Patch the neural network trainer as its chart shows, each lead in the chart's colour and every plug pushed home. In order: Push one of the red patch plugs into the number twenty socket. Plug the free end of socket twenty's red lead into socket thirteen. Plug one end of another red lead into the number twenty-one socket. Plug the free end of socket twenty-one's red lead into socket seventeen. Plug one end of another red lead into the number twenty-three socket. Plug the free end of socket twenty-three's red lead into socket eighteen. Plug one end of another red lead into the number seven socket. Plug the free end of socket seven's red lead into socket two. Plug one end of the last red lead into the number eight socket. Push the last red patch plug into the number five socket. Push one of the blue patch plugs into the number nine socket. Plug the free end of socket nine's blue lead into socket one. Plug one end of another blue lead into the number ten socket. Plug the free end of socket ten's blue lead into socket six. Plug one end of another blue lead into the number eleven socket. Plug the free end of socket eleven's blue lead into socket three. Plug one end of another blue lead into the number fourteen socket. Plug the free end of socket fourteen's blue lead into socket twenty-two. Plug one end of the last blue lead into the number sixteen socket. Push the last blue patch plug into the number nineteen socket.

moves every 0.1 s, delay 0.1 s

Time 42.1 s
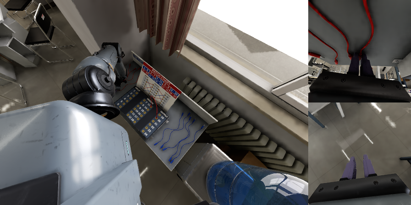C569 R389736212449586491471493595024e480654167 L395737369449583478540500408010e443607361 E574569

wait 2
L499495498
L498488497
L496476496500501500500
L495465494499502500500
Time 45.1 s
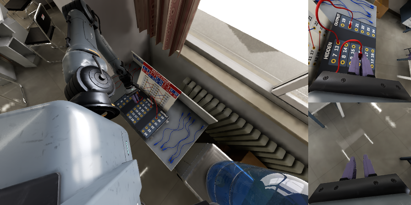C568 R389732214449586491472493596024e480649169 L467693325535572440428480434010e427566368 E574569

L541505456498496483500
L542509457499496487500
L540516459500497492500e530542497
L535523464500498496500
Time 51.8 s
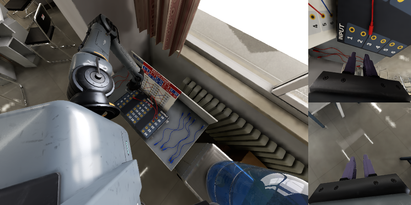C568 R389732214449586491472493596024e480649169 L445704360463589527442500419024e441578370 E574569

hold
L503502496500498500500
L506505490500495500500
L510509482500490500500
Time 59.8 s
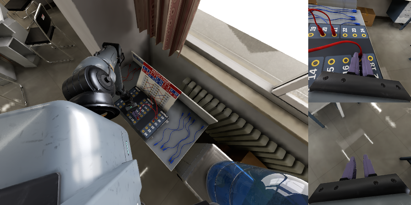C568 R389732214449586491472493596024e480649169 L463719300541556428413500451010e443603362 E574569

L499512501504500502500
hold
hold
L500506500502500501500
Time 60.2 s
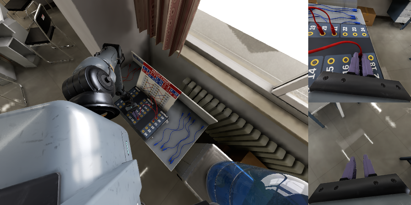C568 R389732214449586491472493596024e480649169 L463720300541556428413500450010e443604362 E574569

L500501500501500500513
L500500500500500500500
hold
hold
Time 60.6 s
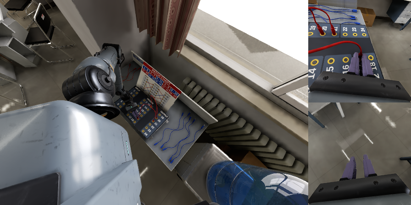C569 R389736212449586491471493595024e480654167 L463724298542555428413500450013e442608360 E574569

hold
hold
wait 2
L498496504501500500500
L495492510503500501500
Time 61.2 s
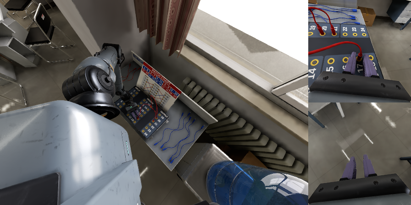C569 R389736212449586491471493595024e480654167 L463724298542556428413500450023e442608360 E574569

L491486517507500504500
L488479521512500507500
L487470523517500510500
L485464523518499512500
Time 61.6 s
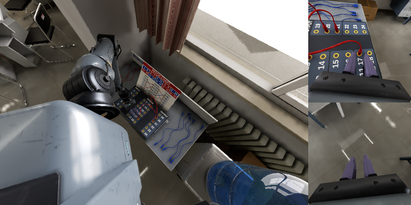C569 R389736212449586491471493595024e480654167 L459718305538566435413501450023e439596365 E574569

L479463526511497512500
L471467531502493512500
L466477535494485516500
L464487537488479521500
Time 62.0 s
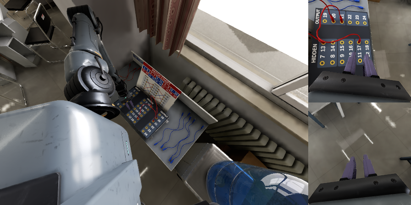C569 R389736212449586491471493595024e480654167 L452704315528581449416496447023e425570366 E574569

L464494536485475526500
L466496535486474529500
L466498534488475530500
L465500534490476531500
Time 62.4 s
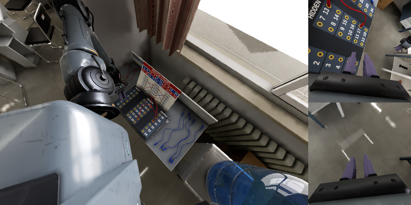C569 R389736212449586491471493595024e480654167 L436698331518580442445460427023e421564364 E574569

L463503534493477532500
L463505534497479533500
L463509534503481532500
L463514533508482532500
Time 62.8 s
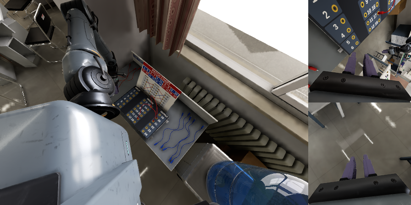C569 R389736212449586491471493595024e480654167 L418698348501577436507436424023e425569366 E574569

L463520530513483530500
L466525528518485528500
L468531526521488524500
L471537525522491519500
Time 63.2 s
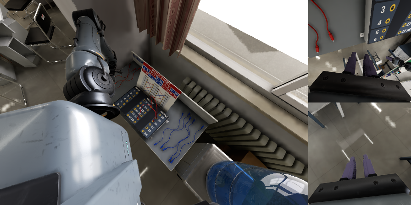C569 R389736212449586491471493595024e480654167 L402706362480583448553464423023e429576367 E574569

L476537521519494512500
L481533516514498507500
L486524511508500503500
L493515507
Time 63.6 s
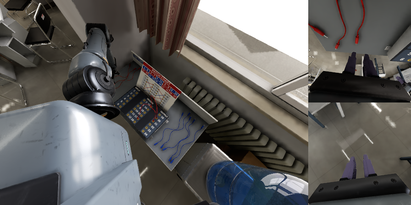C569 R389736212449586491471493595024e480654167 L391721371466588468565497424023e434589366 E574569

L497507504
L500502501501501500500
hold
hold
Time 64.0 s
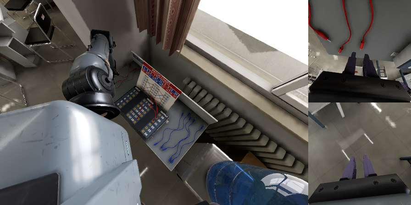C569 R389736212449586491471493595024e480654167 L389725373465589471565500424023e435594365 E574569

L500504500499500501500
L501509500498500502500
L503513500497500504500
L503516501496500505500
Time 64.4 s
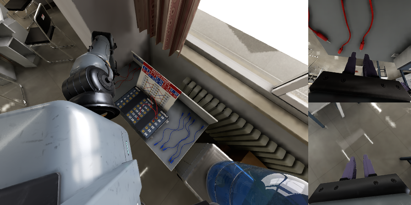C569 R389736212449586491471493595024e480654167 L389727373464588470564500424023e436597364 E574569

L502517501496500504500
L501515500497500504500
L501511500498500503500
L501508500
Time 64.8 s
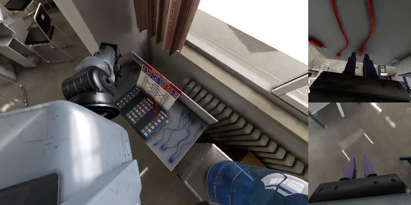C569 R389736212449586491471493595024e480654167 L390734373458584465565500424023e440609359 E574569

L499505500
L499504500
hold
L501501500
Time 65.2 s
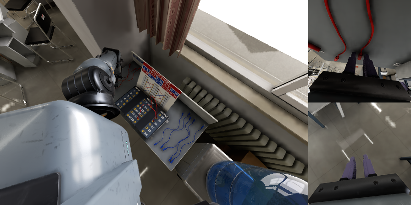C569 R389736212449586491471493595024e480654167 L390737373457583464565500424023e440613357 E574569

L501501500500500500477
hold
hold
hold
hold
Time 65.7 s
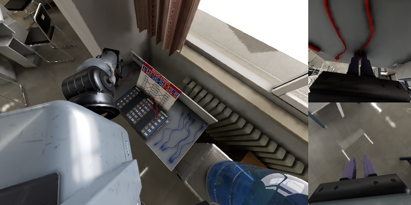C569 R389736212449586491471493595024e480654167 L390737373457583464565500424011e440613357 E574569

hold
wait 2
L500496499
L499490498
L498478496500499502500
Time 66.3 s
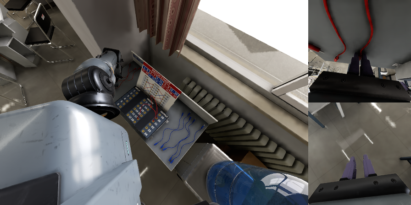C569 R389736212449586491471493595024e480654167 L390736373457583464565500424010e440612357 E574569

L497468491500496504500
L498458483501491506500e488455517
L497451475501487510500
L497448470503483513500
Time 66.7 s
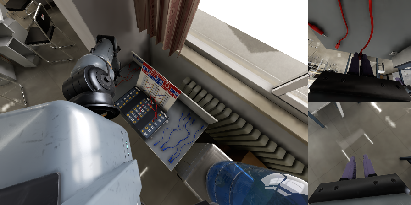C569 R389736212449586491471493595024e480654167 L389726370456582463568503427010e438596364 E574569

L498449465505480515500
L497450464507477518500
L497451463508475519500
L499452462509474520500
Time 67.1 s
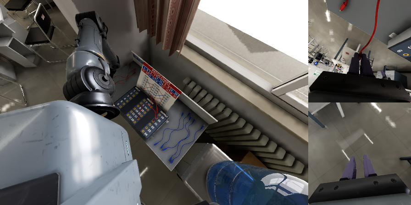C568 R389732214449586491472493596024e480649169 L389696357450574455583527452010e430571369 E574569

L500454461510473521500
L503457459511473522500
L507460457512474522500e481474489
L513470456512475522500
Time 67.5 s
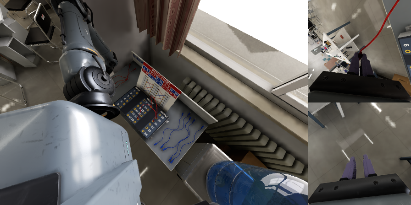C568 R389732214449586491472493596024e480649169 L389676339448566446581558493010e422555366 E574569

L518481454511474522500
L521494454511474523500
L524504455511475523500
L527510457511476523500
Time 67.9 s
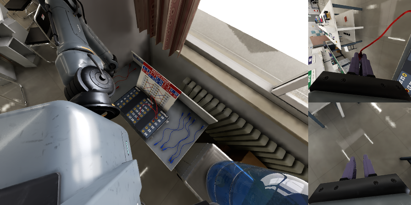C568 R389732214449586491472493596024e480649169 L396667319449560438553579532010e418552364 E574569

L528513461511476524500
L532514464511478525500
L536514466511481525500
L542516471511485525500
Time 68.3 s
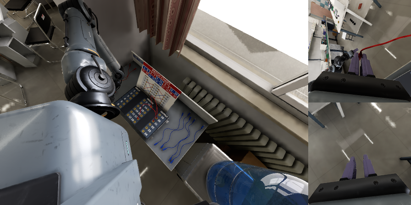C568 R389732214449586491472493596024e480649169 L409672301452553430507582557010e426564368 E574569

L546517477511489525500
L550518484513494525500
L553518489515498524500e558544496
L555518494518502522500
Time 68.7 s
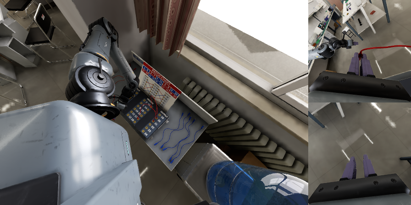C568 R389732214449586491472493596024e480649169 L429679291445546430467565569010e443583370 E574569

L555518498520505519500e570535483
L554519498522508514500e571529477
L554519498523510509500e572523470
L555520496522511504500e576513462
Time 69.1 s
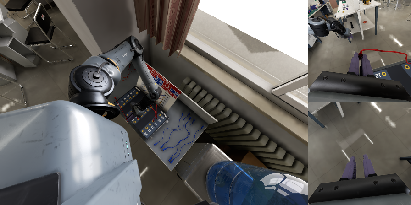C568 R389732214449586491472493596024e480650169 L450686289430545445457535583010e473599362 E574569

L554521492519511501500e577505454
L549525485514509499500e565506449
L540529479508506499500e546514448
L524535483504503499500e525520456
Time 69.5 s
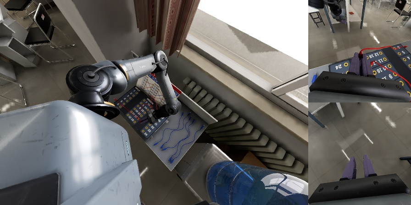C569 R390737212449586491471493595024e480654167 L474700284420554472470505595010e504608341 E574569

L511537490e510522467
L502529497e503517479
L499517499
L500508500
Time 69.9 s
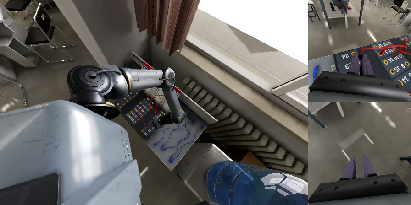C568 R389732214449586491472493596024e480649169 L483712280420556479474500597010e512612327 E574569

hold
hold
hold
hold
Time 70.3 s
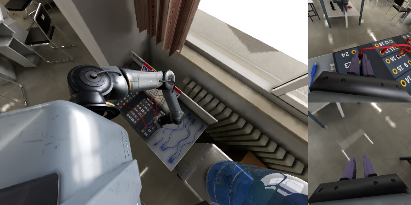C568 R389732214449586491472493596024e480649169 L483714280420556479474500597010e512613326 E574569

L500502500
L500504499
L500505499
L500505500
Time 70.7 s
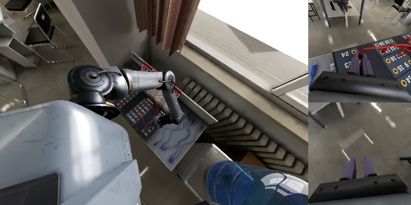C568 R389732214449586491472493596024e480649169 L483714280420556479474500597010e512613325 E574569

L499504500
L499504500
L500504500
L500503500
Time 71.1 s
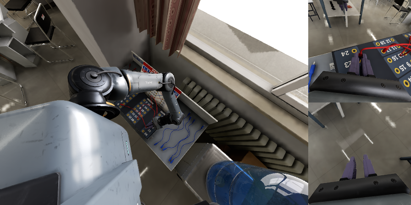C568 R389732214449586491472493596024e480649169 L483717280420556479474500597010e511615324 E574569

L500502499
hold
hold
L500506500500500499500
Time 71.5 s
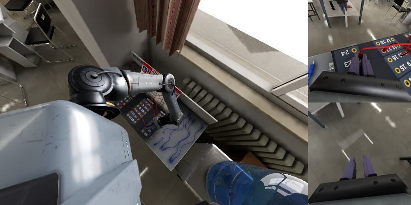C568 R389732214449586491472493596024e480649169 L483717280420556479475500597010e512615323 E574569

L500511500500500498500
L500513500501500497500
L500514500501500496500
L500513500
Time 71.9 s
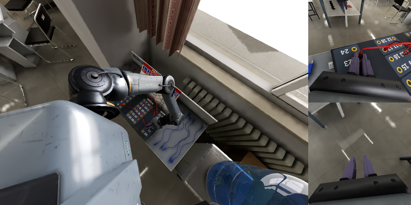C568 R389732214449586491472493596024e480649169 L483720280420556479475500597010e511616321 E574569

L500511500501500496500
hold
hold
L500506500500500497500
L500501500500500499514
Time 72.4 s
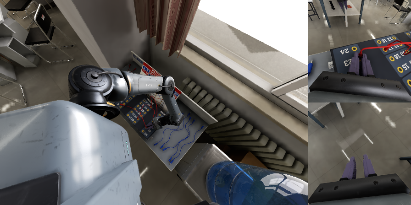C568 R389733214449586491472493596024e480649169 L483720280420556479475500597010e511617321 E574569

L500500500500500500500
hold
hold
hold
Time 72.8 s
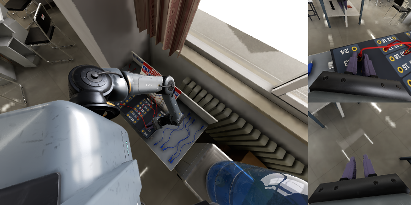C568 R389732214449586491472493596024e480649169 L483720280420555479475500597024e511617321 E574569

hold
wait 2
L505496501500500499500
L510491503501500497500
L515484505502500493500
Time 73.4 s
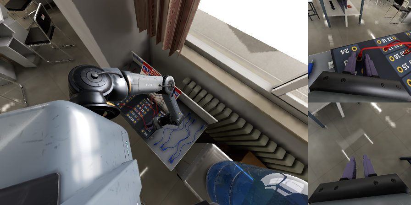C568 R389732214449586491472493596024e480649169 L483719280420556479475500597024e512616322 E574569

L518479505503500489500
L519472505504500484500e496468538
L518465505504500481500e492462542
L517455505501498483500e485460543
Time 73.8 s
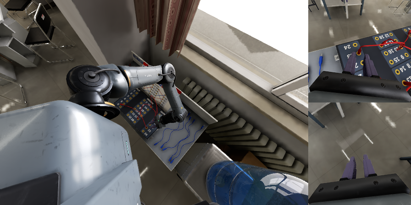C568 R389732214449586491472493596024e480649169 L491710282431570482475500597024e511606334 E574569

L514448505495496488500e477462542
L509446507484496492500e465464544
L504448510474498495500
L497454513469501493500
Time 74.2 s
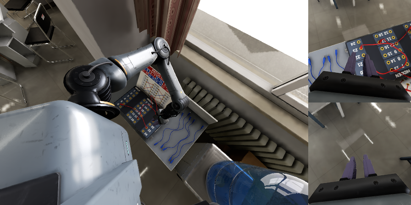C568 R389732214449586491472493596024e480649169 L498688285448581472471514595024e501588354 E574569

L490463516467503489500
L484473518467505484500
L481480519468505479500
L479486519471504475500
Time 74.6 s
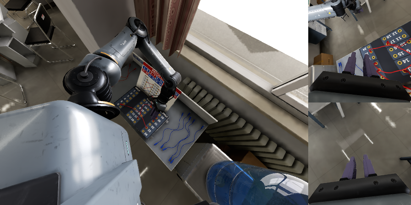C568 R389732214449586491472493596024e480649169 L495671292459567438482560578024e473579369 E574569

L477491520475503472500
L476495520479503469500
L475497520484503466500
L473499520489505463500
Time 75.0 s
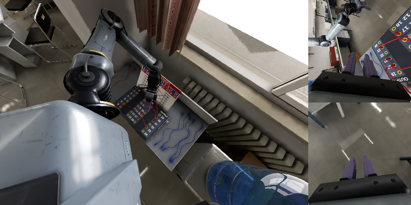C568 R389732214449586491472493596024e480649169 L486666299477553418513585552024e447574372 E574569

L472500520494507462500
L472502519499511462500
L472505518504514463500e469490491
L472507517508519465500
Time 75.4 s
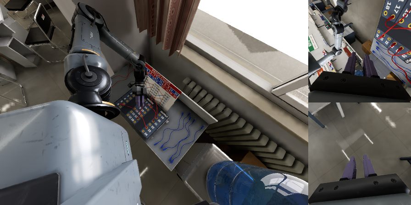C568 R389732214449586491472493596024e480649169 L473666309499548412568565535024e428568368 E574569

L471508515510523468500
L472510514511527472500
L473511513512531475500
L475511512512533478500
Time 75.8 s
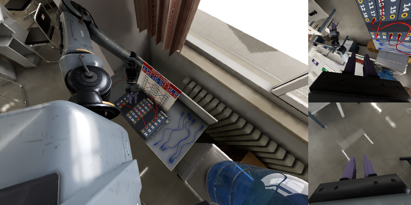C568 R389732214449586491472493596024e480649169 L460669316497560420597520511024e419563365 E574569

L476512511511535481500
L476513510510537483500
L477514509509538485500e503503501
L478515509508539488500
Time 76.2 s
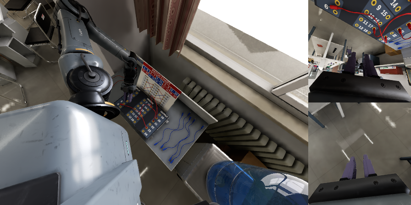C568 R389732214449586491472493596024e480649169 L449675322480576438591492460024e419561365 E574569

L480516509507539490500
L481518508506540492500
L481519508506540493500
L481521507506540495500
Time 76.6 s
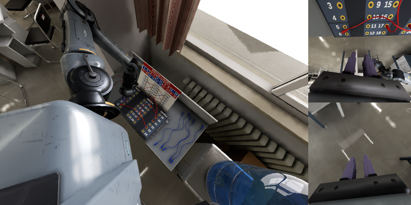C568 R389732214449586491472493596024e480649169 L440683326463586465550486415024e424564367 E574569

L481524508506539497500
L481529509506539499500
L479533510506537500500
L481535509506530500500
